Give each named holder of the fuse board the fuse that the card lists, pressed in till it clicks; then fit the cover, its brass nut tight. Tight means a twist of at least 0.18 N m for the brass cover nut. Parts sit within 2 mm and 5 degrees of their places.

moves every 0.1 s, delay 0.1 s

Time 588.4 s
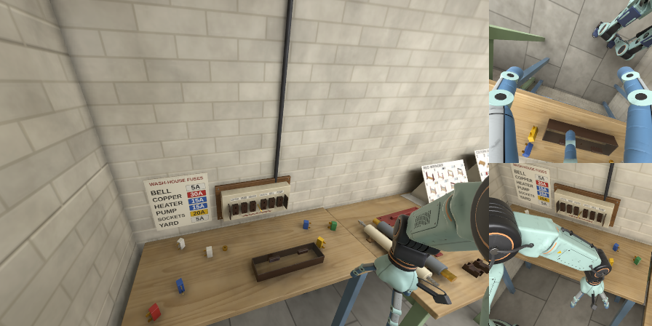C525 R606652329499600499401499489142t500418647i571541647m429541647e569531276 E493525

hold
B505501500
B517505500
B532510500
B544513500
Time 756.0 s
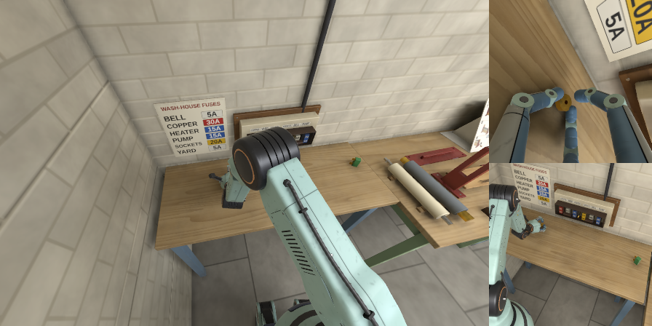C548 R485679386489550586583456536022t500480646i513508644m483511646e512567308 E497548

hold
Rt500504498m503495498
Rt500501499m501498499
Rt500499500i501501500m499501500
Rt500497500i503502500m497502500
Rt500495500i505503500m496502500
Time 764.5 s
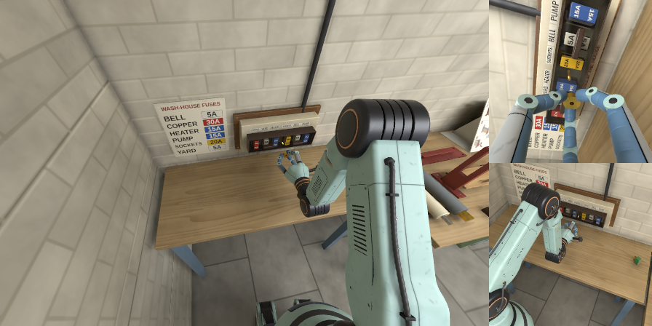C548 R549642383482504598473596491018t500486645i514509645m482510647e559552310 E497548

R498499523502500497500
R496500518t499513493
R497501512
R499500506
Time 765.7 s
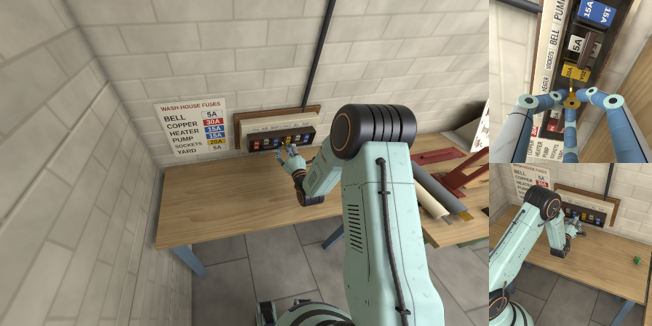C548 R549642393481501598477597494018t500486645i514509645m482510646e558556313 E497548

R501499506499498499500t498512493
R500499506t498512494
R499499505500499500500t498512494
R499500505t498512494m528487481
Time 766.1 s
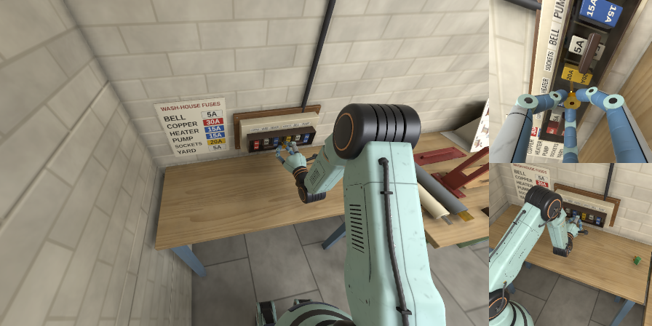C548 R549642395478502598478597493018t500486645i514509645m482510646e559556313 E497548

R499500505t498512494
R499500505t498512494
Rt498512494
R500500502t498512494
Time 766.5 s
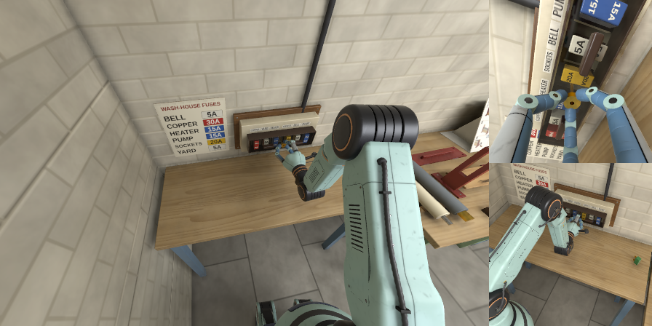C548 R549642397478502598478597493018t500486645i514509646m483510646e559556313 E497548

Rt498512494
Rt498511494
Rt498511494
Rt498511495i479494489
R500500502499500503500t498511495
R500500502496500523500t498511495
R500501502492500545500t498511495i480495490
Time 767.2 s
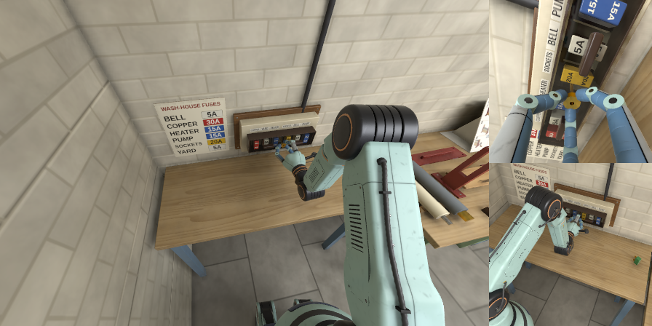C548 R549642398478502598476597492018t500486645i514509645m483510646e559556313 E497548

R500502502489500556500t498510495m527487482
R500502502489500558500t498510495
R499502502489500558500t498510495
R498502501489500558500t498510495
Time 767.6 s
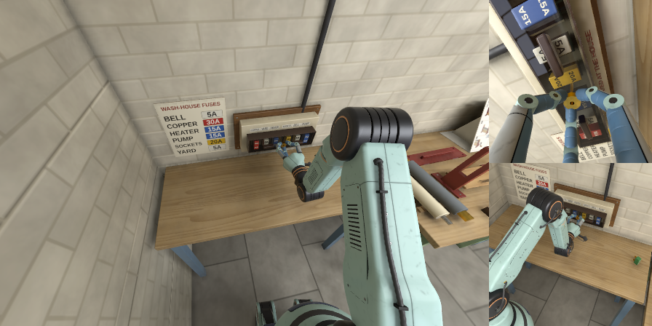C548 R549642398479499598417553482018t500486645i515509646m483511646e559559315 E497548

R498501501489500558500t498510495i479496490
R497501501488500558500t498510495
R497500501488500558500t498510495i479497490m526486483
R497500501489500558500t498510495
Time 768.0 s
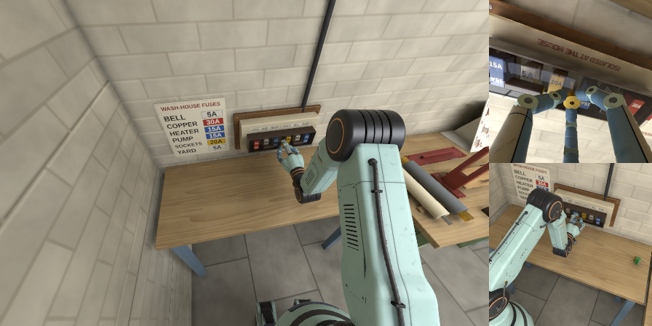C548 R548643397482497598407469482018t500486646i515508646m484511646e558560315 E497548

R497499501489500559500t498510495
R498498501489500558500t498511495
R498498501489499558500t498511495
R498497501489499558500t498511495i479498490m526487483
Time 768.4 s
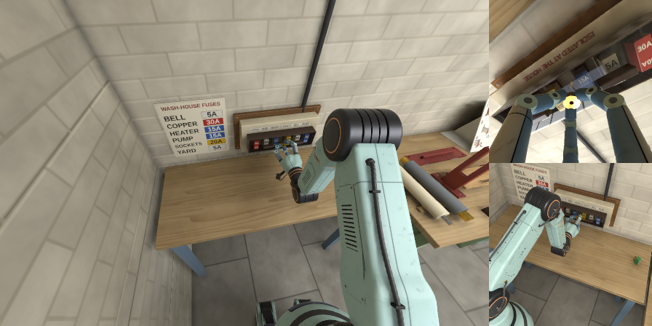C548 R548643397484498599455411491018t500485646i515508645m484510646e556559315 E497548

R499497501489499558500t498511495
R499497501489499558500t498511495
R500497501489499558500t498511495
R501498501489500559500t498511495
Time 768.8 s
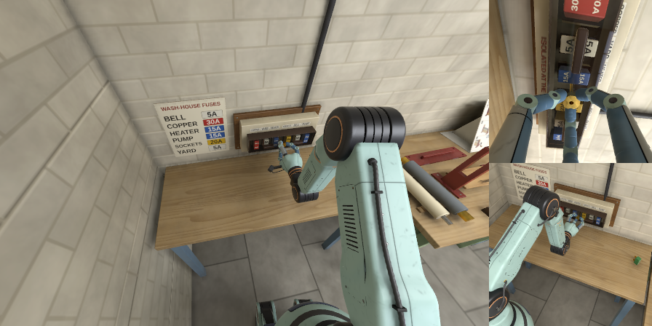C548 R547643397484501599547412509018t500485646i515508645m483510646e556558314 E497548

R501498501489500559500t498511495
R501499501489500558500t498511495
R502499501490500558500t498511495
R502500501490500558500t498511495
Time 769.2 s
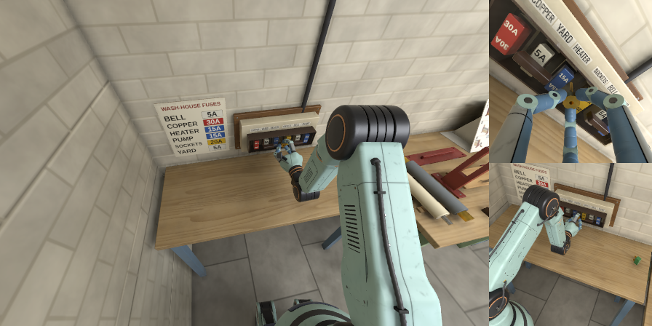C548 R547642397483502598597482517018t500485646i515509645m483510646e556557313 E497548

R502501501489500558500t498511495
R502501501489500558500t498511495
R501501501489500558500t498511495
R501502501489500555500t499509496i484498493m520490488
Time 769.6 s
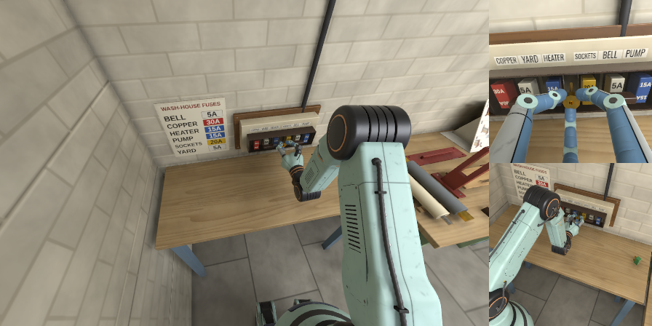C548 R548642397482501598582555514018t500485646i515509645m483510646e557557314 E497548

R500502500493500536500t500503499i494499498m507496497
R500502499497501516500t500499500i501501500m499500500
Rt500497500i502502500m497502500
R499501500499500501500t500495500i504503500m496502500
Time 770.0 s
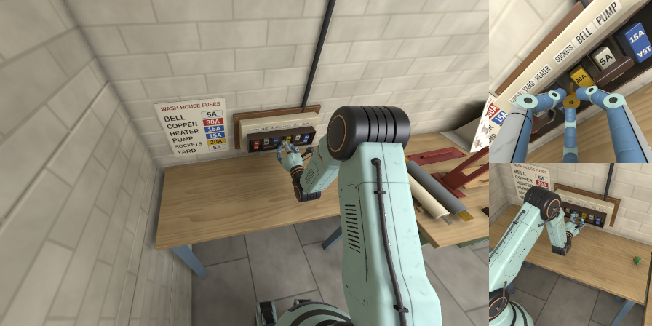C548 R548642397482500598532595505021t500484646i516508646m482510646e557557314 E497548

Rt500490500i507505500m493504500
R500500500t500490500i508505501m496503501
Rt500494500i504503501
R500500500501500496500
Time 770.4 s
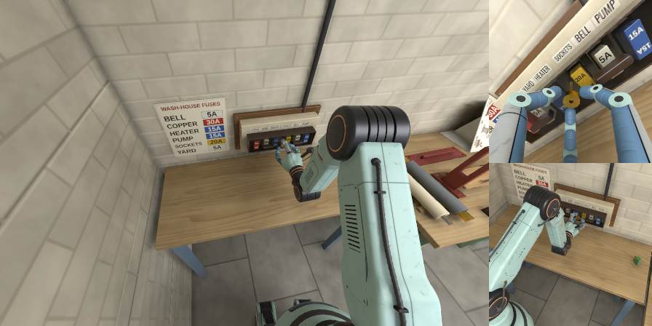C548 R548642397482501598531595505036t500474647i522513646m477513646e557557314 E497548

R500500500505500476500t500501500i499500500
R500500500509500455500
R500500500511500445500
R500500500511500443500
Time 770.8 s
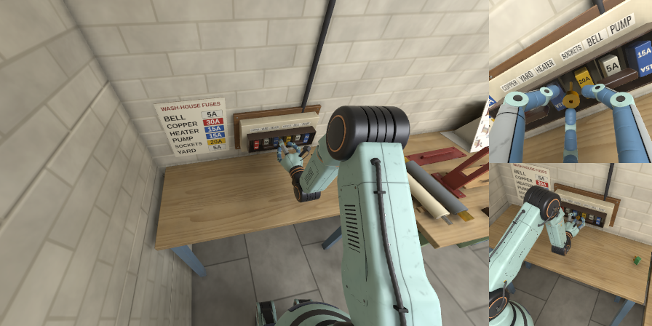C548 R548642397482501598561578510039t500473646i523514647m476514647e557557314 E497548

R500500500511500443500
R500500500511500442500
R500500500511500441500
R500500500511500443500
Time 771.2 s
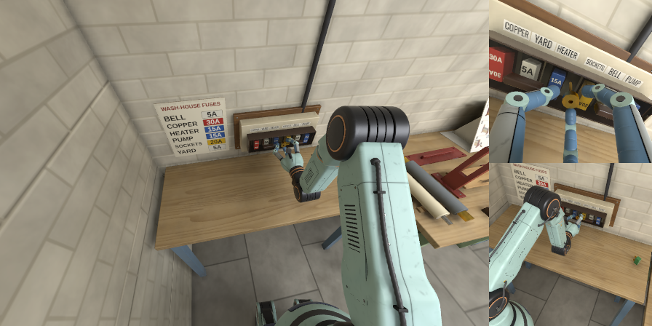C548 R548642397482501598598513518038t500473646i523514647m476514647e557557314 E497548

R500500500511500443500
R501500500511500443500
R500500500511500443500
R500500500511500442500
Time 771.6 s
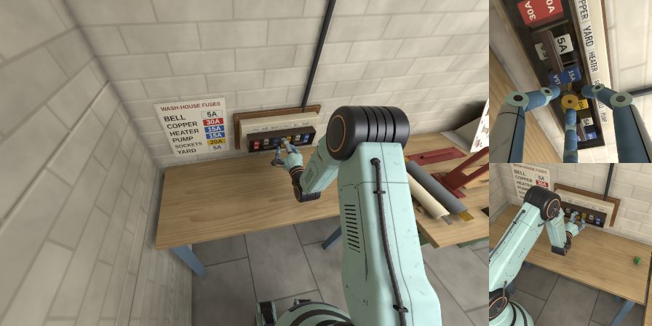C548 R548642397482501598564424512038t500473646i523514647m476514647e557557314 E497548

R500500500511500442500
R500500500511500442500
R500500500511500442500
R500500500511500443500
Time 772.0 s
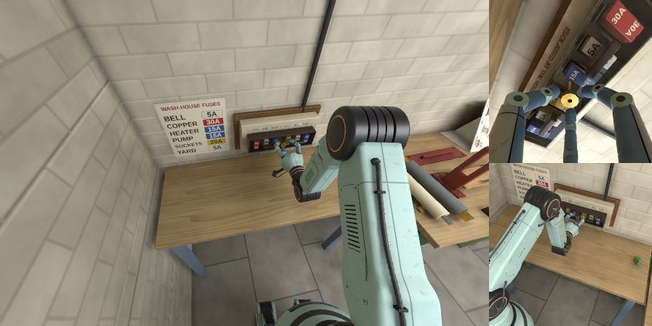C548 R548642397482501598482402497038t500473646i523514647m477514647e557558314 E497548

R500500500511500442500
R500500500511500443500
R500500500511500443500
R500500500511500442500
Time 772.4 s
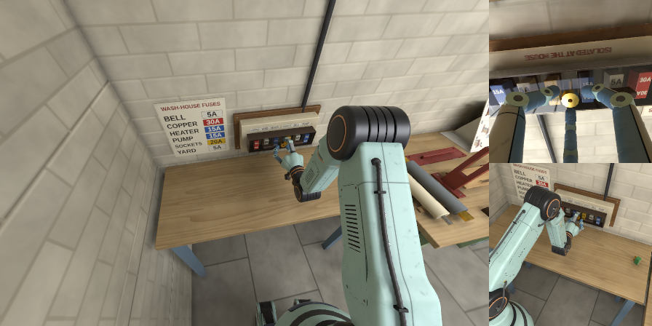C548 R548642397482501598414451485038t500473646i523514647m477514647e557557314 E497548

R500500500511500442500
R500500500512500442500
R500500500512500443500
R500500500511500442500t500506500i495497500m505497500
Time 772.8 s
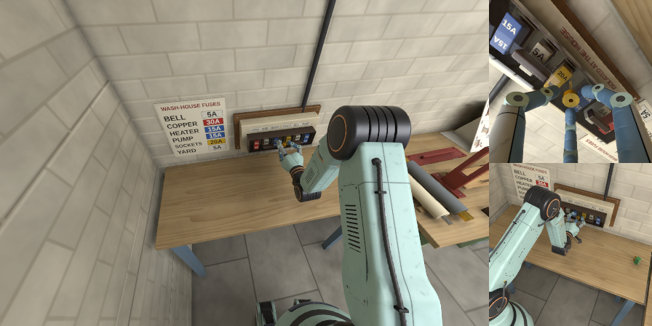C548 R548642397482501598408536483038t500473646i523514647m477514647e557557314 E497548

R500500501511501442500t500503500i498498499m503498499
R499500501511500446500t500507497i491494496m510494496
R499500501507500466500t500505500i496497500m505497500
Rt500503501i498499501m503498501
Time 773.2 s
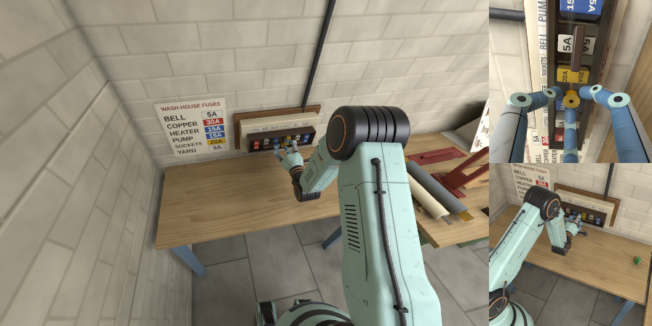C548 R548642397482501598467594493029t500478646i519511645m481511646e557557314 E497548

Rt500501502i504502502m497502502
R500500500500500500500i499500500m501499500
Rt500508496i489494495m511494495
Rt500515492i480488489m520488489
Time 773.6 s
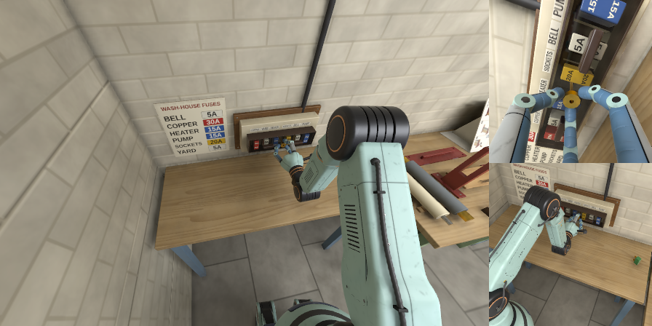C548 R548642398482501598478597495024t500481647i519511646m483510647e557557314 E497548

R500500500499500504500t500514493i482490490m518490490
R501500499495500524500t500511495i485491492m515492492
R501500499491500545500t500511495i484491492
R501500499489500555500t500512494i483490490m516491490
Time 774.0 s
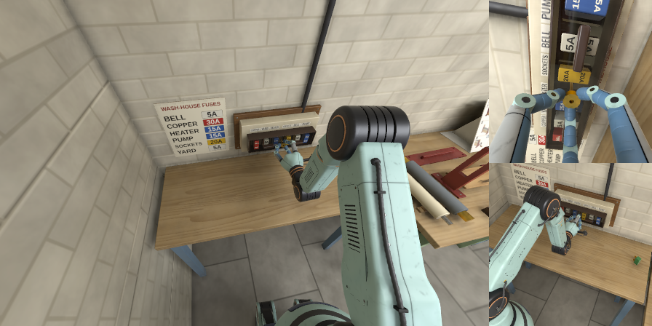C548 R548642398482501598456589491019t500483646i517509646m485508646e557557314 E497548

R500501499489500558500t500514493i480489489m518490489
R500501499489500557500t500516492i478488487m521489487
R500500499489500558500
R500500499489500557500
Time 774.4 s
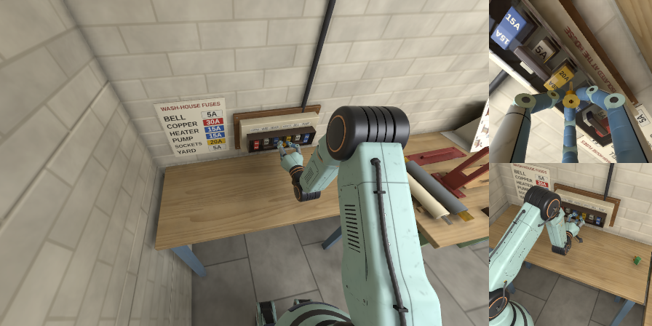C548 R548642398482501598404522482019t500483646i516509646m485507646e557558314 E497548

R500500499489500558500
R500500499489500557500
R499500499488500558500
R499500499489499558500
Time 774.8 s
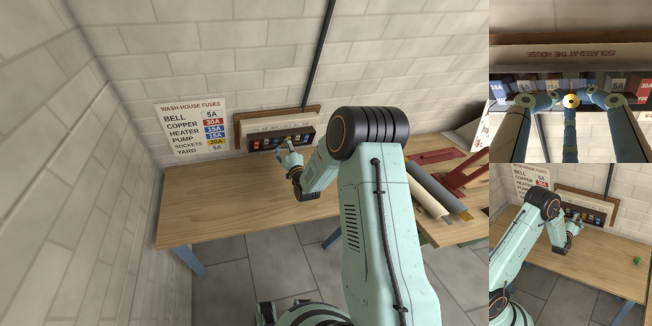C548 R548642398483501598422439487019t500483646i516509646m486507645e557558314 E497548

R499500499489499558500
R499500499489500558500
R499499499489500558500
R499499499489500557500
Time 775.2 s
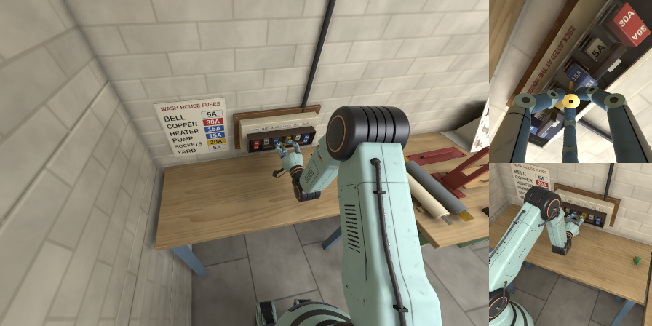C548 R548643398483501598497400500019t500483646i516509645m485507646e557558314 E497548

R499499499489500557500
R499499499489500558500
R499498499490500557500
R499498499490500557500
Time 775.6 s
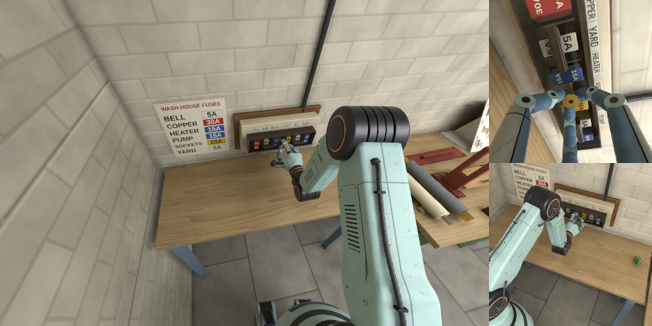C549 R548643398482502598574434514019t500483646i516509645m485507646e557557314 E497548

R500498499490500557500
R500498499489500558500
R500498499489500558500
R500499499489500557500
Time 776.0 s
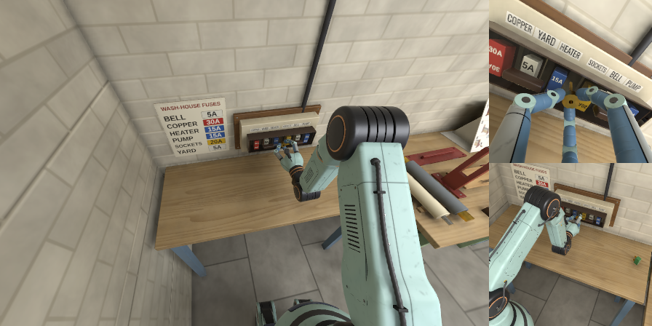C549 R548643398482501598597515517019t500483646i515509645m485507646e557558314 E497548

R501499499489500557500i481487488m523491487
R501499499489500557500
R501499499490501553500t500512494i485490491m518493490
R501499498494501535500t500504498i494497497m506497497
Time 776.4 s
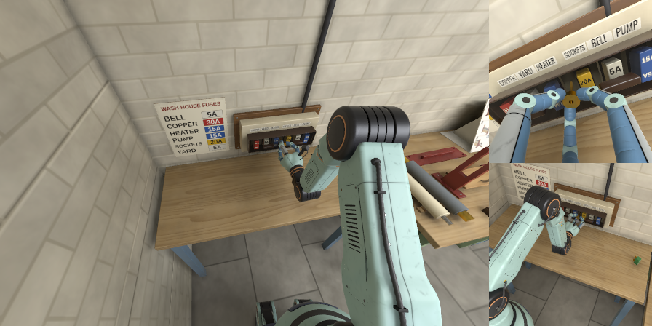C548 R548642398482501598551585509019t500483646i516509646m485508646e557557314 E497548

R501500498497500515500t500499500i500501500m499500500
Rt500496500i502502500m497500500
Rt500495500i503502500m496501500
R500500499500500500500t500492500i507504500m493504500
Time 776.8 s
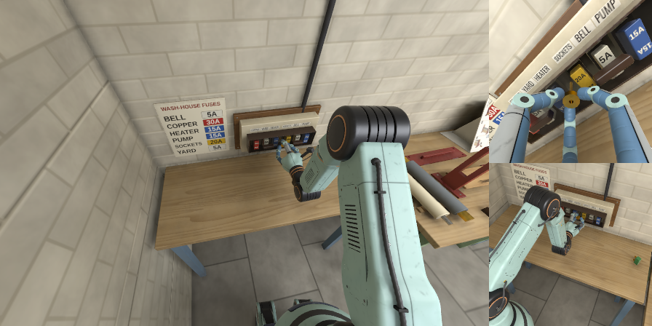C548 R548642397482501598531595505024t500480646i517511646m482509646e557557314 E497548

R500500500i505503501m494505500
Rm496504500
R500500500501500496500
R500500500505500476500i501500500
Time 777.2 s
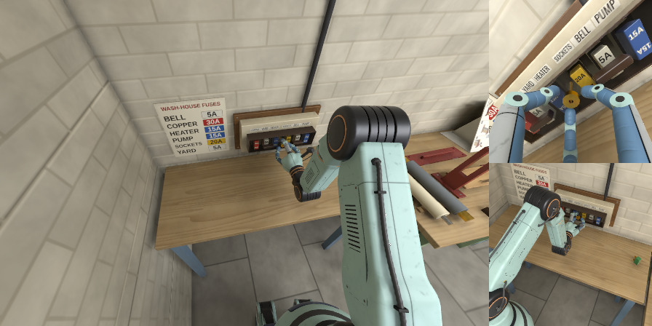C548 R548642397482501598531595505038t500473646i523514647m476513646e557557314 E497548

R500500500509500454500t500500501
R500500500511500444500
R500500500511500443500
R500500500511500442500
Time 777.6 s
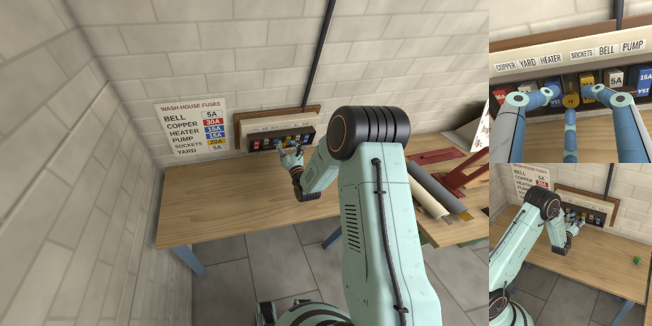C548 R548642397482501598583554515038t500473647i523514647m476513646e557557314 E497548

R500500500511500443500
R500500500511500442500
R500500500511500442500
R500500500511500442500
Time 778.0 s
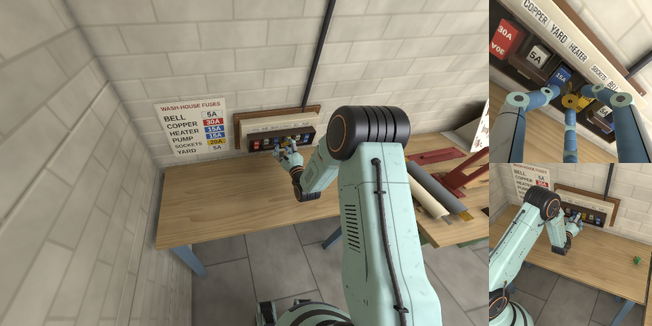C548 R548642397482501598594470517038t500473647i523514647m476513646e557557314 E497548

R500500500511500442500
R500500500511500442500
R500500500511500442500
R500500500511500443500
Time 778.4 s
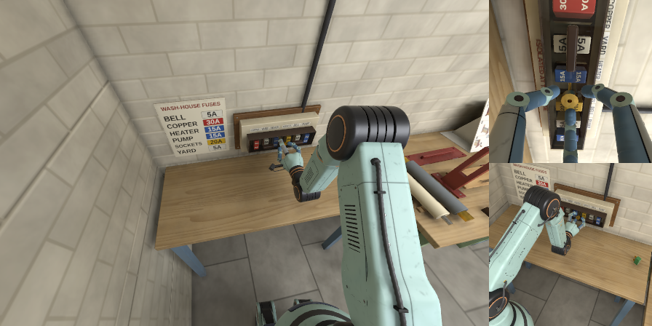C548 R548642397483501598535407507038t500473647i523514647m476513646e557557314 E497548

R500500500511500443500
R500500500511500442500
R500500500511500442500
R500500500511500443500
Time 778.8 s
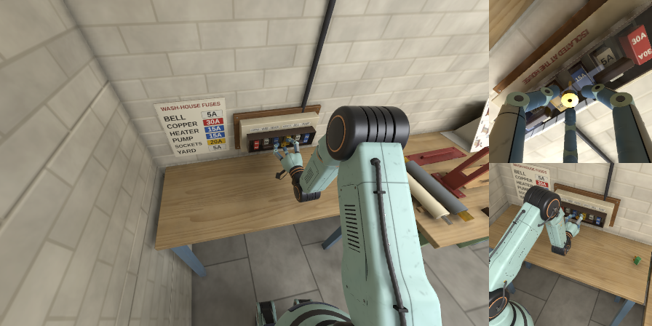C548 R548642397482501598452413492038t500473647i523514646m476513646e557557314 E497548

R500500501511500442500
R500500500511500443500
R500500500511500442500
R500500500511500442500
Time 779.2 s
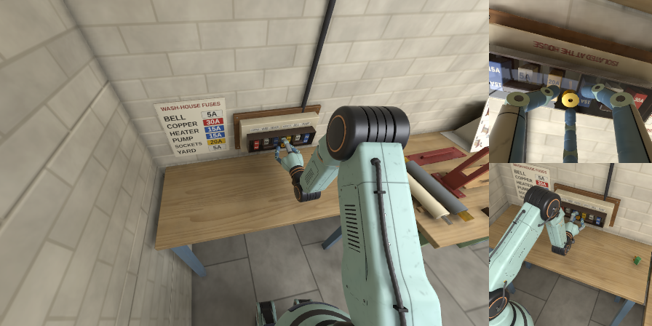C548 R548642397482501598403482483038t500473647i523514646m476513646e557557314 E497548

R500500500511500442500
R500500500511500442500
R500500500511500442500t500506499i495497500m505498500
R500500501512500443500i491494500m510495500
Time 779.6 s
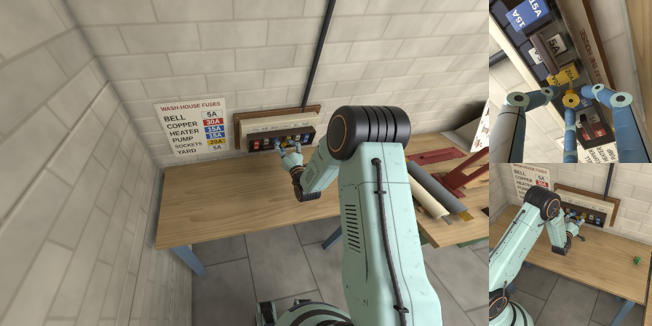C548 R548642397482501598425565486038t500473647i523514646m476513646e557557314 E497548

R499500501511500447500t500505500i491495500m509495500
R500500501506500467500t500504500i495497500m504497500
R500500500502500488500t500504501i499500500m500499500
Rt500503500i498498499m501500499
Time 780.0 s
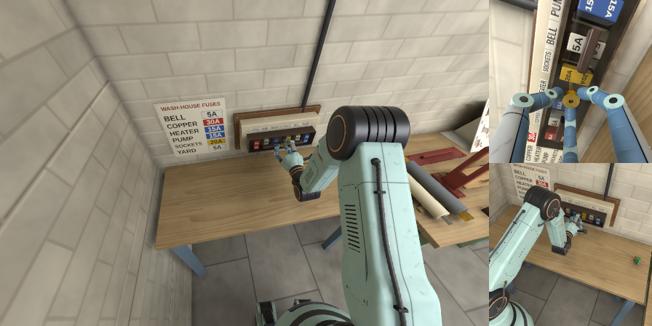C548 R548642398482501598478597495023t500480647i517510647m483509647e557557314 E497548

Rt500503498i492495496m508496497
R500500500499500504500t500510495i484490491m516491492
R500500500496500524500t500516491i476485485m523487486
R500499500492500546500t500513493i479488487m520489488
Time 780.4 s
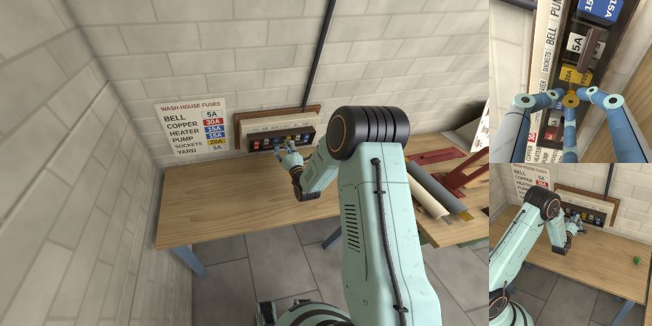C548 R548642398482501598472596494020t500482646i516509647m484508646e557557314 E497548

R501500500489500556500t500511495i481490490m517491491
R501500499488500557500t500512494i479489488m518491490
R500500499489500557500t500514493i477488486m521490488
R500500500489500558500t500515492i476487485m522489487
